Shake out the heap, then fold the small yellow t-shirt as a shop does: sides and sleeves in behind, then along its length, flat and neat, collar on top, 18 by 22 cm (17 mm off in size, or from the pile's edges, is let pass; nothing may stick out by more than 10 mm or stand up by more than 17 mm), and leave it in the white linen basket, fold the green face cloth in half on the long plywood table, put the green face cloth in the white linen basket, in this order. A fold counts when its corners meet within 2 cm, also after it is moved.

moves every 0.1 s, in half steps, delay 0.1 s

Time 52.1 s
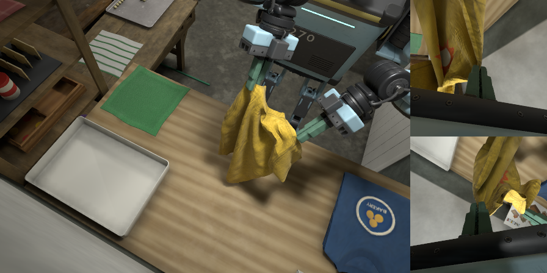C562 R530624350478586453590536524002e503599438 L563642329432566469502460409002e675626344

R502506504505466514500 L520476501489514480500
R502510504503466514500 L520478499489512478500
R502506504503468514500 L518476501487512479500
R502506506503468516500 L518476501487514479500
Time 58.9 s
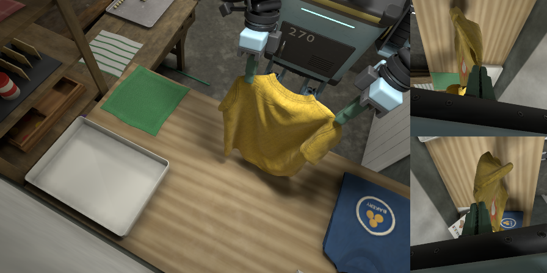C562 R529624357500596471546526585002e501602437 L578623330467594490453475415002e663607350

hold
hold
hold
hold
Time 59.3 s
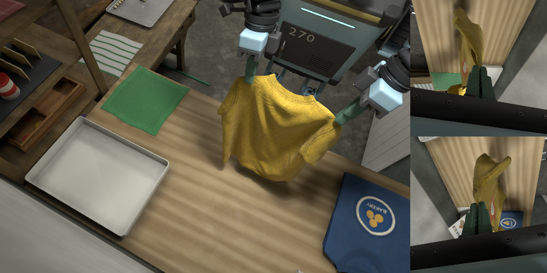C562 R529624356500596471546526585002e501602437 L578623330467594490454475415002e663607350

hold
hold
hold
hold
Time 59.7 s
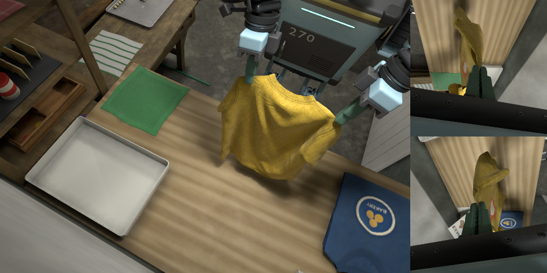C562 R529624356500596471546526585002e501602437 L578623330467594490454475415002e663607350

hold
hold
hold
hold
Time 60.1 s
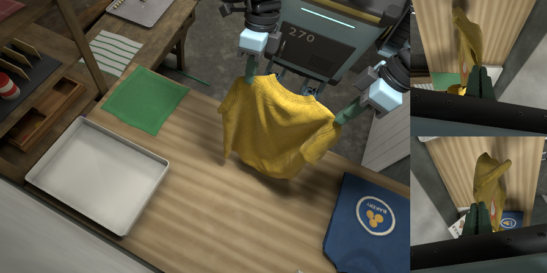C562 R529624356500596471546526585002e501602437 L578623330467594490454475415002e663607350

hold
hold
hold
hold
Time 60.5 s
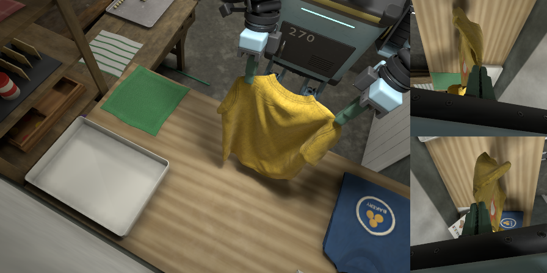C562 R529624356500596471546526585002e501602437 L578623330467594490454475415002e663607350

hold
hold
hold
hold
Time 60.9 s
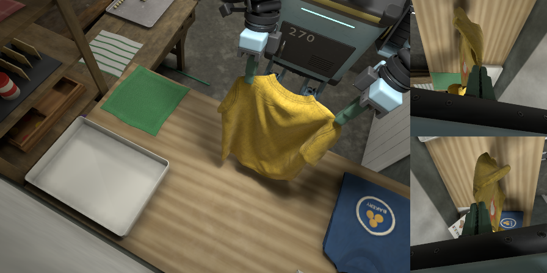C562 R529624356500596471546526585002e501602437 L578623330467594490454475415002e663607350

hold
hold
hold
hold
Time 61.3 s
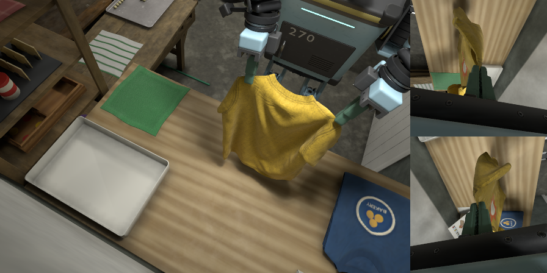C562 R529624356500596471546526585002e501602437 L578623330467594490454475415002e663607350

hold
hold
hold
hold
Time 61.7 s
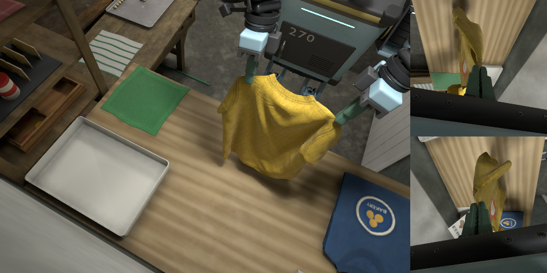C562 R529624356500596471546526585002e501602437 L578623330467594490454475415002e663607350

hold
hold
hold
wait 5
R480502467488500507500 L482502465488500507500
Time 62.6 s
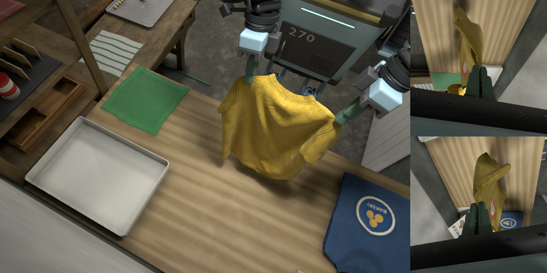C562 R529624356500596471546526585002e501602437 L578623330467594490454475415002e663607350

R463504432477500513500e506504490 L465506430477500513500
R456510414471500515500e505506488 L456512414471500515500
R456512414469500515500 L456512416471500515500
R456516418471500515500 L456514418471500515500e488514497
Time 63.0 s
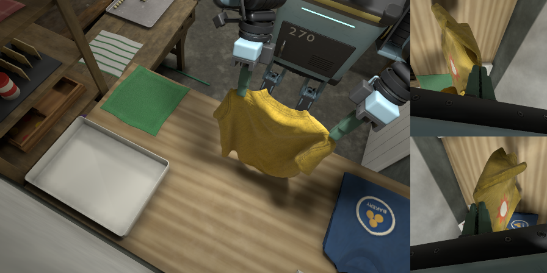C562 R523625345493591458543540581002e502603435 L572624318461589477456460420002e660609350

R456512418471500515500 L456512418469500517500
R456514414471500513500 L454514416471500517500
R456520410473500513500 L452522412475500515500
R454524408475500513500e519530467 L452524410475500513500
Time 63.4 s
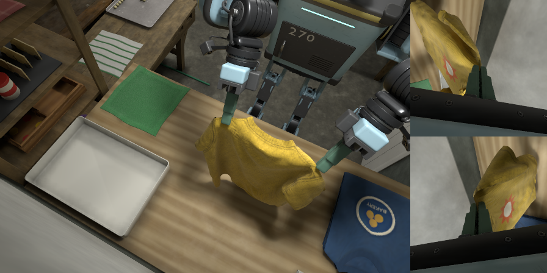C562 R513628327484579441538560570002e503608431 L563627301451578460462440430002e656613349

R454526410475498513500e521530467 L454526412475498513500
R461526424474498511500 L461528424475498513500
R467532437474500511500 L465532438477500513500
R476536451480500509500 L474536451482500511500
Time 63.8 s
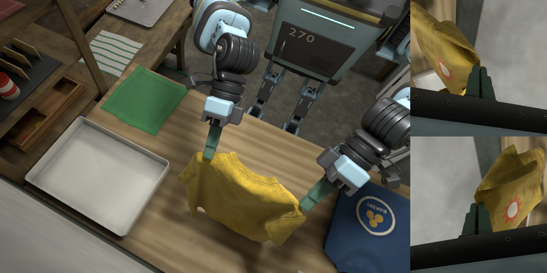C562 R503634309477566428531575559002e507615423 L553633283445565448468426441002e648620348

R482544463488500505500 L480544463488500507500
R489550472492500504500 L485552475492500504500e492526498
R493558484 L491556486494500502500
R504568510500500500500 L506564508500500500500
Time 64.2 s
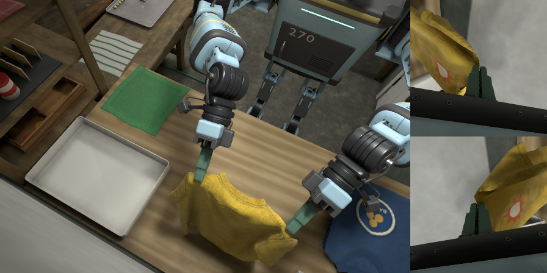C562 R499643301474557422527582551002e508623420 L548643274441556442472419449002e644627348

R516576533506500496500e465518524 L517574531506500498500
R526580553510500494500e459512532 L528580551510500496500
R533582565512500493500 L535580564510500494500
R535584568512500493500 L537580566512500493500
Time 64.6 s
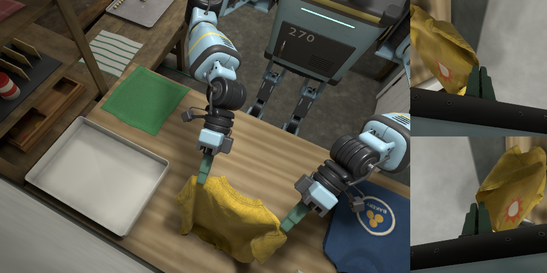C562 R502659306475559423529580553002e502627424 L551658280442559443471420447002e652633345

R533580567512500493500 L533578565512500493500
R533572567512500493500 L533572565512500493500
R535574568512500495500e475514525 L535572568510500496500e544520496
R535570568512500495500 L537570568510500496500
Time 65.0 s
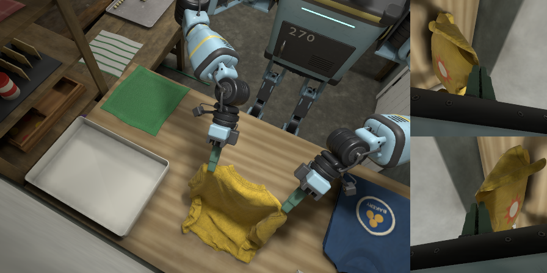C562 R509676320478566429532574559002e494632431 L559675294445566448468426441002e663638343

R537568570512500493500 L539570570512502493500
R535566568512500493500 L537566568512502493500
R535566568512500493500 L535564568510500494500
R535562566510500496500 L535564566510500496500
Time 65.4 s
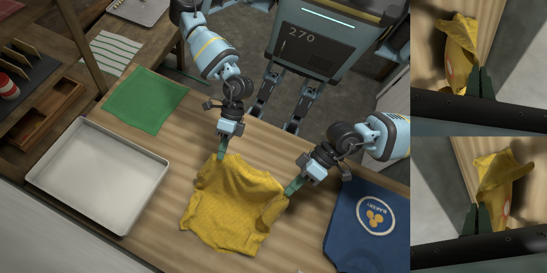C562 R517691335480573434535568564002e490636436 L567690309447571454465432436002e672643343

R533562567510500496500e489518515 L535562566510500496500e524520503
R533560565512500495500 L535560564510500494500
R533556565510500494500 L533558565510500494500
R535556564510500494500 L535558564510500496500
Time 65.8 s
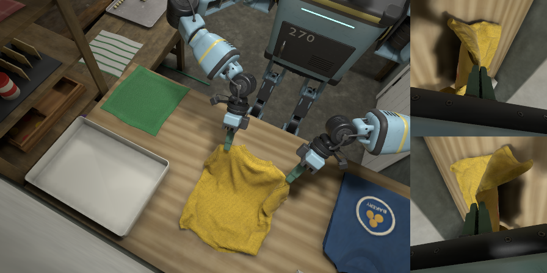C562 R525704349483578439537562569002e487641440 L575703323450576458462438431002e678648343

R533556565510500496500 L535556564510500496500
R533552563510500496500 L535554564510500496500
R531548559510500496500e498520506 L531548561510500496500
R520530537 L520530537506500496500
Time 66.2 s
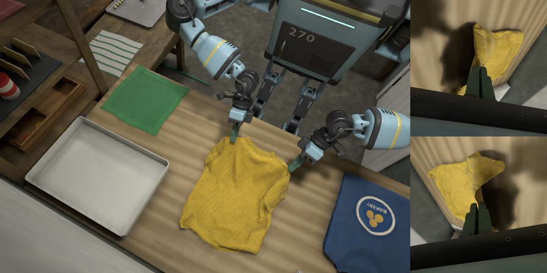C562 R532716363486582445540556573002e485647442 L583715337453581464460444427002e682655345

hold
R500502502502500498500 L500502500
L498500500502500500500
hold
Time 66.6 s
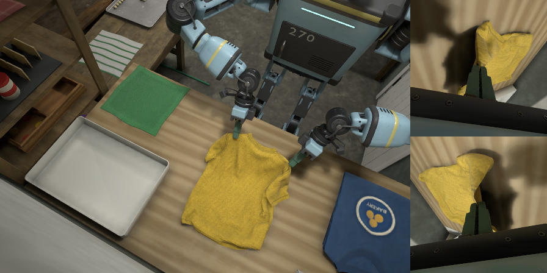C562 R535720368487584447541553574002e485649443 L585719342455582466459447426002e683657345

hold
hold
hold
hold
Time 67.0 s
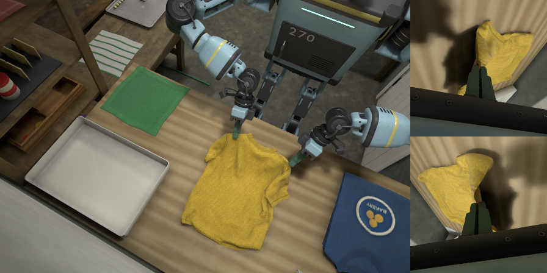C562 R535720368487584447541553574002e485649443 L585719342455583467459447425002e683657345

R502498500 L502498502
hold
L500500500
hold
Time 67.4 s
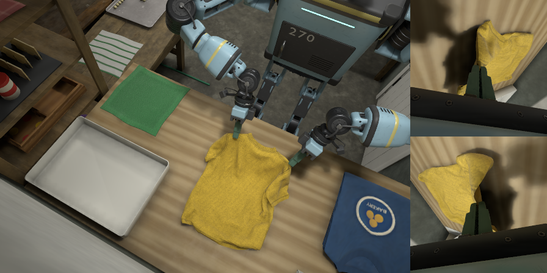C562 R535719368487584447541553574002e485649443 L585719342455583466459447425002e683657345

hold
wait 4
R509494518504500498500 L509494516504500498500
R518490535510500496500 L520488533508500496500e508484498
R520486543512500495500 L522484541512500493500
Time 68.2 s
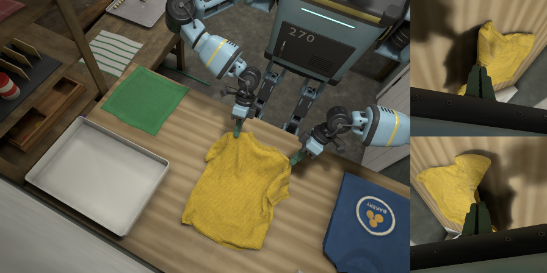C562 R536719370488585449541551575002e485648443 L586718344455584468459449424002e684657345

R520488543512500495500 L522488541512500493500
R520490541512500493500 L522490541512500493500
R522494541512500493500 L524494541512500493500
R522494543512500493500e498488504 L522494543512500493500
